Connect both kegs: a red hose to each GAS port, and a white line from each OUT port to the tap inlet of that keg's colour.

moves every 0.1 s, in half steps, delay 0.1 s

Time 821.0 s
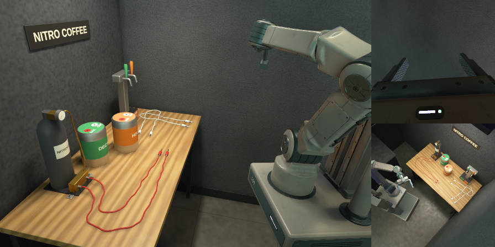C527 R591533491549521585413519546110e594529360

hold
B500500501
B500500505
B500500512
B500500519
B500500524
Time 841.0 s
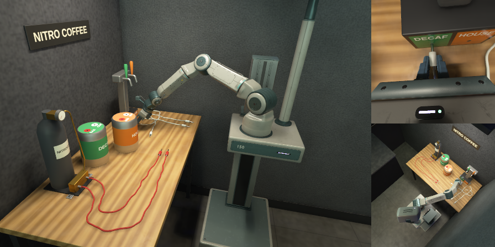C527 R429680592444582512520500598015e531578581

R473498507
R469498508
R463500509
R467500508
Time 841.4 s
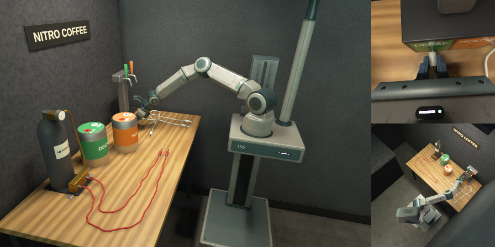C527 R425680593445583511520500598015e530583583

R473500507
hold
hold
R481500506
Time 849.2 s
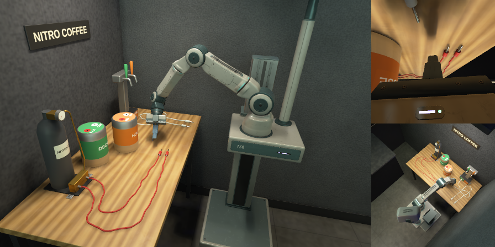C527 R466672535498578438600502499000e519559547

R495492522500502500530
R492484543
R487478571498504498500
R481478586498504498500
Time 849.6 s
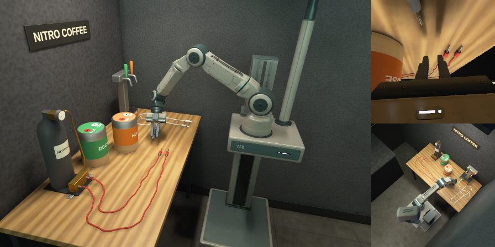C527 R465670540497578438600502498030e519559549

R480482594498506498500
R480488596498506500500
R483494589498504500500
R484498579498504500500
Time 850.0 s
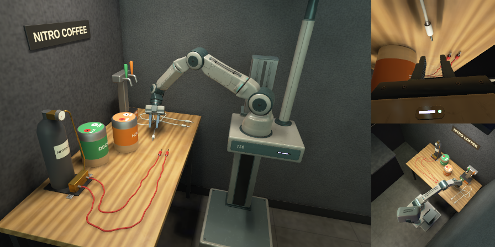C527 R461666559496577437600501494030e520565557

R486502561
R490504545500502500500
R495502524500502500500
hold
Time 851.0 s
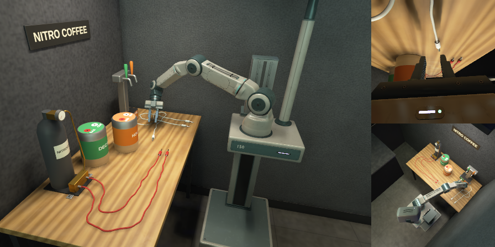C527 R458666573495577436600500492030e520575565

R509542461500488500500
R510554457500484500500
R509558459500486500500
R506552469500492500500
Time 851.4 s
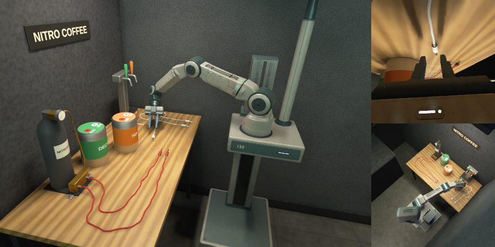C527 R460675567500577436600500500030e517578562

R503540476
R502528484
R501518492
R501508496
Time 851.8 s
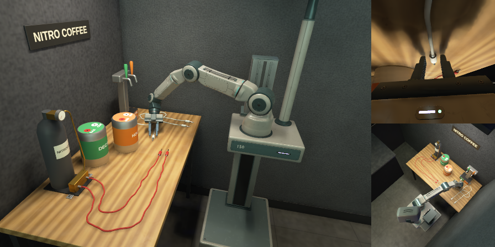C527 R460684561502577436600500504030e515582561

hold
R500500500500500500470
hold
hold
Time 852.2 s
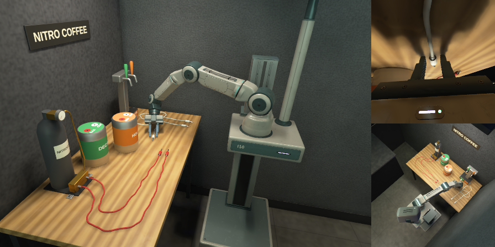C527 R461684561502577436600500504019e515583561

hold
hold
hold
R505480478
R512462455
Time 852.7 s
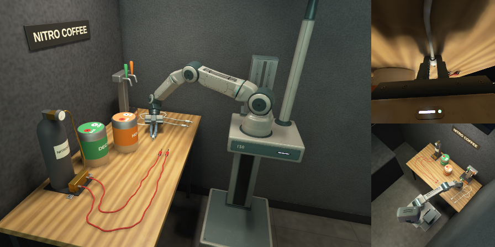C527 R461684561502577436600500503014e515583561

R517456428
R524466406
R523470396
R520466394500498500500
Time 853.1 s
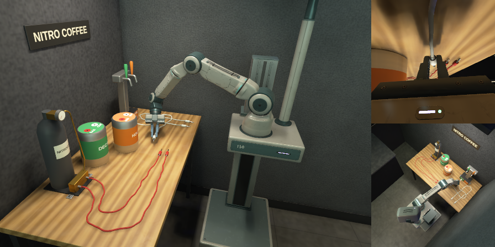C527 R465676544502577436600500503014e516569553

R512450405505494505500
R502434420513488510500
R492418438518484514500
R482408453518484516500
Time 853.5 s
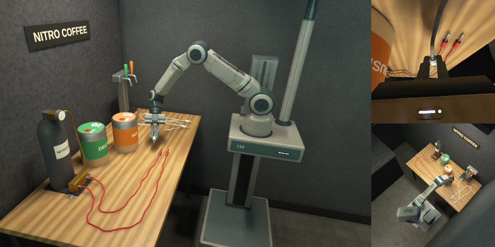C527 R466665525501581441599505509014e520554541

R472400470520484517500
R464398483520484517500
R454398498520482519500
R446404513522482519500
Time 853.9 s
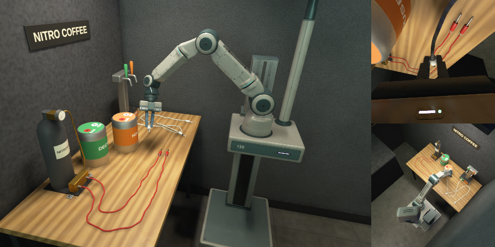C527 R460644519497588453596515522014e528539529

R434414530522482519500
R424424541522480519500
R417440552524480521500
R410452557525480523500
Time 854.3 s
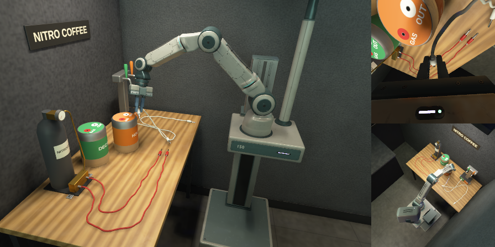C527 R445626526490594467589523539014e530537525

R404468556525480523500
R398482558525480523500
R392496553527478524500
R389506546527478526500
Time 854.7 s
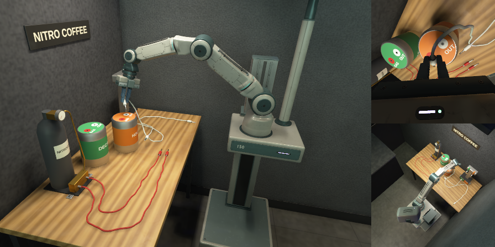C527 R425620538478596482578528557014e522546526

R387514536529478526500
R386518524529476526500
R397516489531474528500
R413512455530474530500
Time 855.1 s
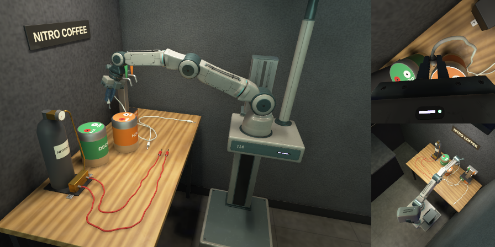C527 R401623545464593497561526575014e510567529

R447498429529478528500
R478490423525480523500
R498482421525480523500
R509482410529476526500
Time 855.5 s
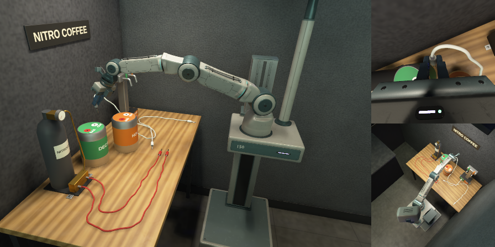C527 R391622530446584507543520588014e509568519

R517484401533472528500
R522492406531474526500
R520502424527478524500
R512514451518484516500
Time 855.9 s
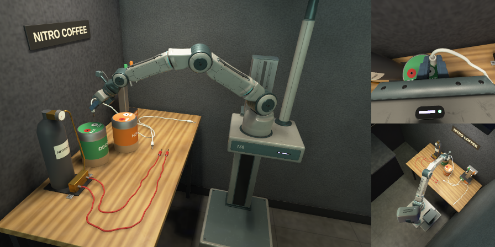C527 R395620511429570513523506597014e519553501

R508520473509492507500
R503514490504496502500
R501506496
hold
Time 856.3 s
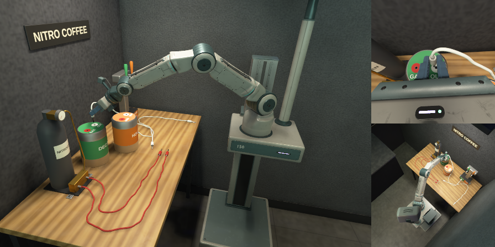C527 R396623506425565513517500599014e522551494

hold
R499506504
R501514508
R501516508
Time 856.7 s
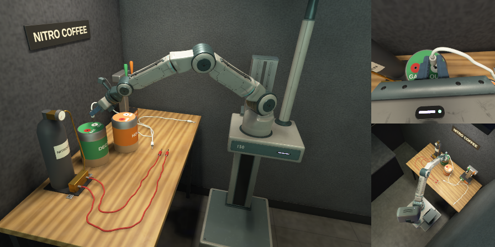C527 R396624507425565513517500599014e521551495

R500514502
R500512500
R500510500
R500510500
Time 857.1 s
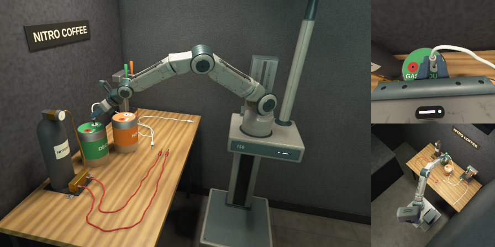C527 R396627508425565513517500599014e520553495

R500510500
hold
hold
R500498500
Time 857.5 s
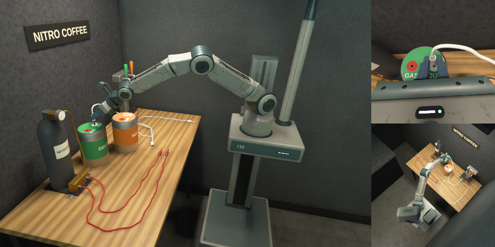C527 R396629508425565513517500599014e520553495

hold
R500502500
R500512500
R500522500
R500528500
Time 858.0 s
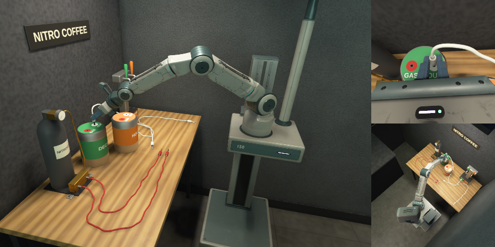C527 R396630508424564513517500599014e520554495

R500536500
R500540500
R500546500
R500556500
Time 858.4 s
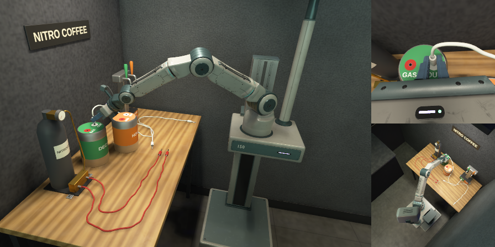C527 R396632508423562513517501599014e519555494

R498558500
R500544500
hold
hold
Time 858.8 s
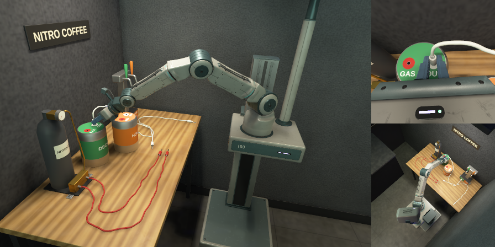C527 R396635508422561513517500599014e518557493

R500528502
R500514502
R500504502
R500496502
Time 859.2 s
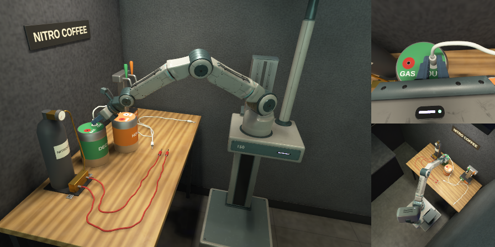C527 R396635508424563513517500599014e518557494

hold
hold
R500494500500500500516
hold
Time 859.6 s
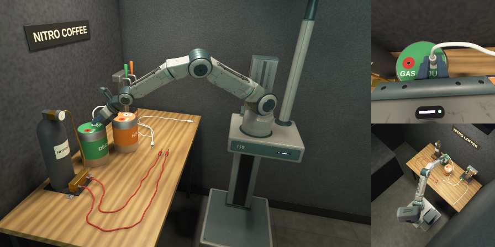C527 R396635508425565513517500599017e518556494

hold
hold
R504500499
R523490497
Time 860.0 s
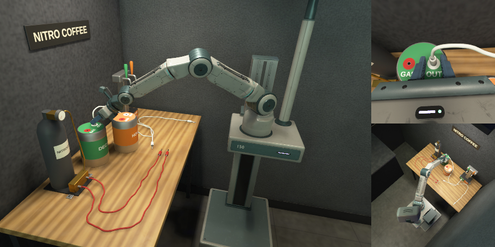C527 R396634508425565513517500599030e518556495

R541480493502500500500
R550478490507494493500
R550486490512486483500
R558496491517478474500
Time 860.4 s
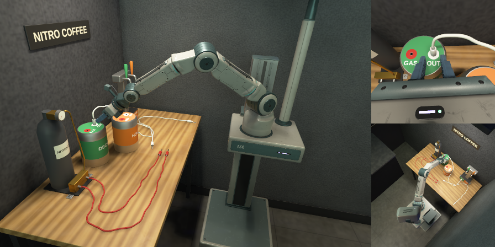C527 R405631506427567512514496599030e523550493

R570504491522472467500
R578516488527468461500
R580528490529466459500
R576540492527466459500e506488517
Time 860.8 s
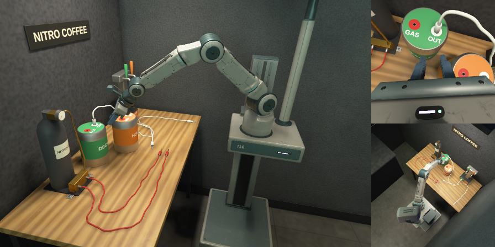C527 R420633504443581511490479597030e529541497

R573544495527466459500
R571546499527466459500
R573548499527466459500
R574544501529466461500
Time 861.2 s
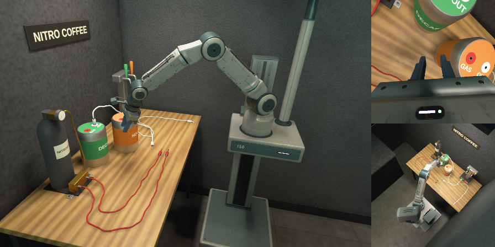C527 R435642503465592517458468585030e530540499

R574538503529466461500
R574534503527466459500
R572534503527468459500
R570536503527468461500
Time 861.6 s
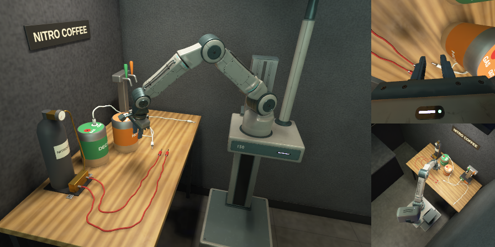C527 R451650504486594530429469564030e529541496

R570536501529466461500
R566538504529466461500
R562542508527466461500
R551544513525470463500
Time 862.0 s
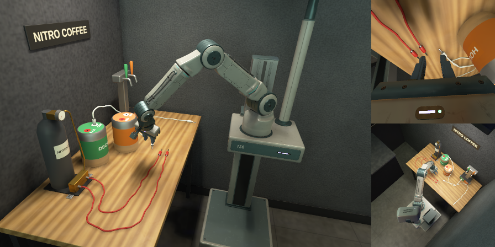C527 R465658504503588548409482538030e527546490

R538544517524472467500
R524538517517478476500
R512530514512486483500
R507516511
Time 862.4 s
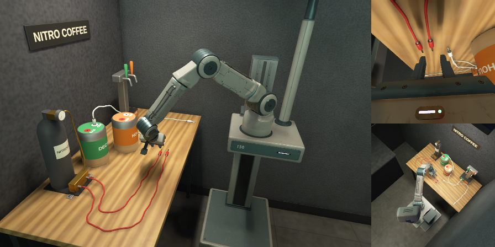C527 R473666508510578562402498519030e524554484

hold
R500500500
hold
R500502500
R503518510
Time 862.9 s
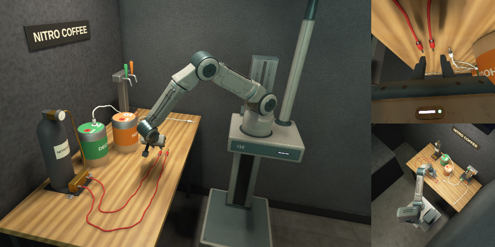C527 R473668508511577563402500517030e523556483

R505536521500498500500
R507550527500496500500
R506554529500496500500
R507550527
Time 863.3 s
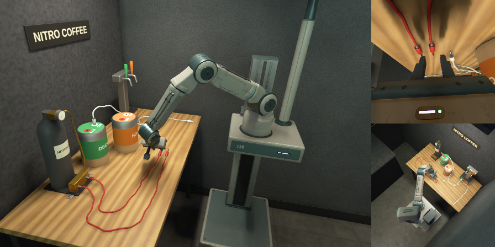C527 R474676513510577564401500516030e520561483

R503542521
R502530512
R501518508
R501510504
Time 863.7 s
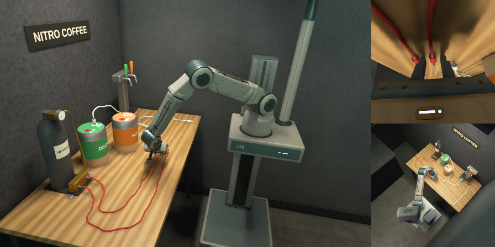C527 R475684517510576564401500515030e517566483

hold
R500502502500500500470
hold
hold
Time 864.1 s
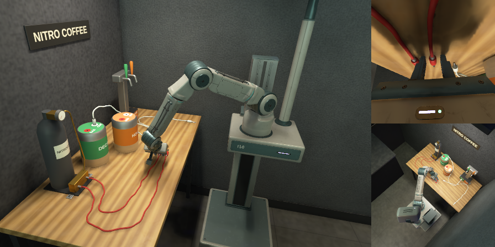C527 R475684517510576564401500515020e517566483

hold
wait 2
R496482499498502504500
R492462497493506507500
R481444492486514514500
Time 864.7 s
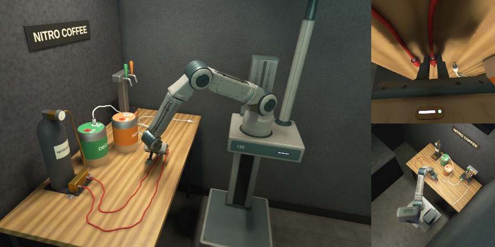C527 R475683517509577563401499516014e518565484

R468436486481520524500
R448430477476526531500
R433428469471530535500
R424428464469532534500
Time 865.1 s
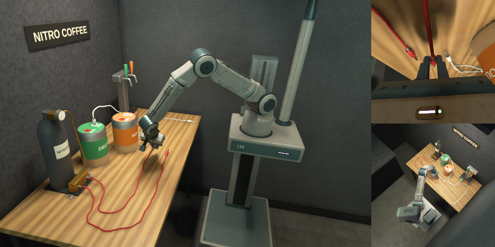C527 R468670514504586552406486530014e522553490

R422432460469532536500
R425432456471532537500
R426432450471532537500
R428432446469532536500
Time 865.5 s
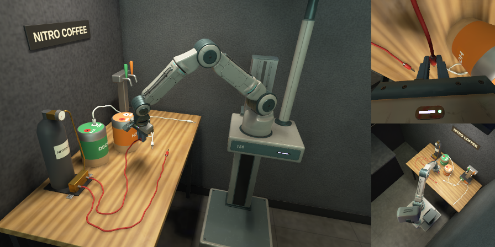C527 R452656506490594532421473555014e526545496

R431432443469530536500
R433430443471530537500
R432430447471532537500
R425430456471532539500
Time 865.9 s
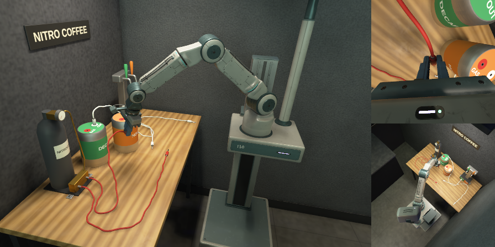C527 R437641494470594516445469578014e529541496

R417432469469532538500
R409438486469532536500
R403444500471530537500
R401454514471530537500
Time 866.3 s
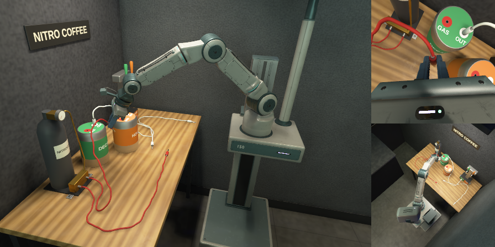C527 R417625487446584506477479595014e528543495

R405464520471530537500
R414482525476528533500
R431500521480522528500
R456518515486514518500
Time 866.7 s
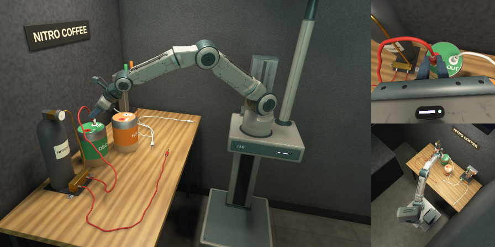C527 R399619491430571504499493600014e523549495

R479524509493508509500
R494516503
R498506500
hold
